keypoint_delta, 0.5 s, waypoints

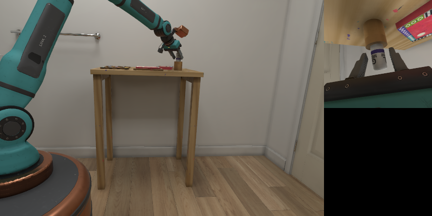R 102 -16 1394, 47 69 54, -76 0 65, 52. Camera 869, 1 23 97, 100 -3 0

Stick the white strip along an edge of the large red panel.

R399486430480503525476503502
